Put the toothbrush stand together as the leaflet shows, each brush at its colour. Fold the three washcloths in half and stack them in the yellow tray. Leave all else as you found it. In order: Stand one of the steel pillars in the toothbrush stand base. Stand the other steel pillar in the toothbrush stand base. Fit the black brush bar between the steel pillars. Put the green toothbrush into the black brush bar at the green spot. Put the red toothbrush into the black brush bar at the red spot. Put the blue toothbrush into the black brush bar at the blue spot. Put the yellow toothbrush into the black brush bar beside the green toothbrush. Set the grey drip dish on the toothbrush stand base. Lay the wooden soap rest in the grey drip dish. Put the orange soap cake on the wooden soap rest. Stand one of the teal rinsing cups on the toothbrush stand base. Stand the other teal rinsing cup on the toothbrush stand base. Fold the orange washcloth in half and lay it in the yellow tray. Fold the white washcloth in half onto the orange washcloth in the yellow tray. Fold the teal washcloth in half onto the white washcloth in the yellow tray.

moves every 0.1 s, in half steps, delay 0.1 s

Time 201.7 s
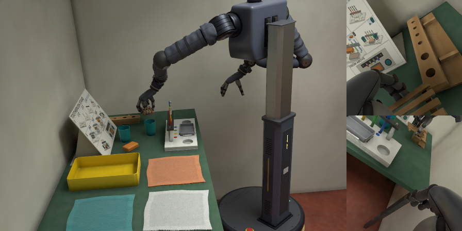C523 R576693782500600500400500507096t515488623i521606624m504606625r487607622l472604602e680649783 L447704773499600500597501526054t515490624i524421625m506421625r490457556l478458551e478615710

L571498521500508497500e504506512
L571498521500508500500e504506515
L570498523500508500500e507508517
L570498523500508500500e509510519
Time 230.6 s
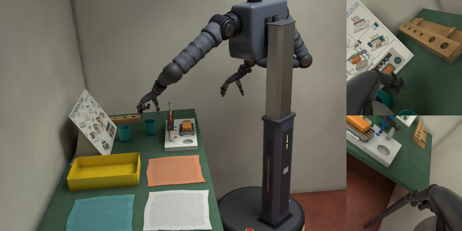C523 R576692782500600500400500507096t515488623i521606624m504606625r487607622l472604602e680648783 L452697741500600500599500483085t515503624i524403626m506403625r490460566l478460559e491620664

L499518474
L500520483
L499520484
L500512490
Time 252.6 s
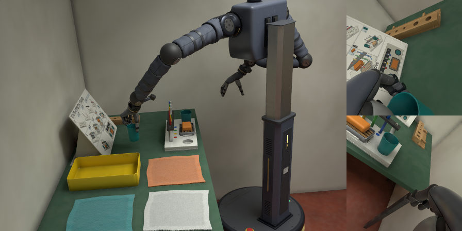C523 R575692782500600500400500507096t515488623i521606624m504606625r487607622l472604602e680649783 L434699696500600500561500420055t515490624i524421626m506419625r490458556l478459551e492592646

L525494469
L527496473
L532498476
L534498480500502500500e530500472
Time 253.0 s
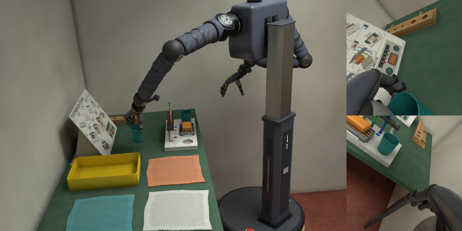C523 R576692782500600500400500507096t515488623i521606624m504606625r487607622l472604602e680649783 L439698691500600500560500420055t515490624i524421626m506419625r490458556l478459551e494590643

L536498481e538506468
L537498482e548516463
L541500480500502500500e561526460
L544500480e571530459
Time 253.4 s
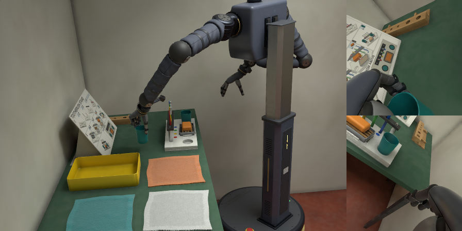C523 R575692782500600500400500507096t515488623i521606624m504606625r487607622l472604602e680649783 L448698686500600500560500420055t515490624i524421626m506419625r490458556l478459551e506592634

L545500478e572534465
L553498474500502500500e583534466
L566498466e606538465
L577500461498504499500e619542471
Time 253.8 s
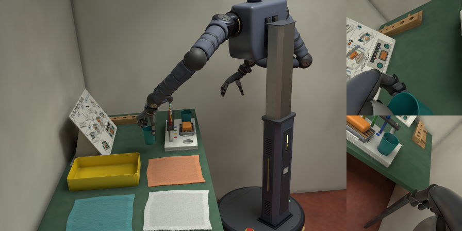C523 R575692782500600500400500507096t515488623i521606624m504606625r487607622l472604602e680648783 L459698681500600500559500419055t515490624i524421626m506419625r490458556l478459551e525600626

L581500462e622540481
L581498462500504500500e621538493
L579500461e619532501
L572500478500502500500e605530511
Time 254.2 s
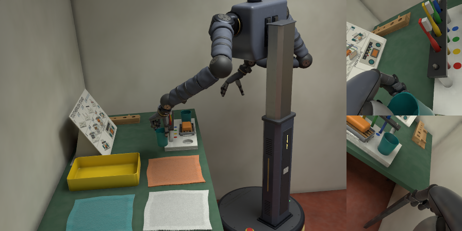C523 R576693782500600500400500507096t515488623i521606624m504606625r487607622l472604602e680648783 L474698673500600500557500418055t515490624i524421626m506419625r490458556l478459551e545606624

L564502504500504500500e586530517
L557502521e574534523
L556502525e572534529
L556500525501502498500e572534537
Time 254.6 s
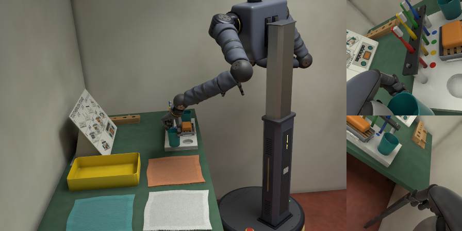C523 R576693782500600500400500507096t515488623i521606624m504606625r487607622l472604602e680649783 L490698673500600500555500417055t515490624i524421626m506419625r490458556l478459551e570615629

L557500526501504498500e572536544
L544502521500504500500e555528537
L520502509e526512519
hold
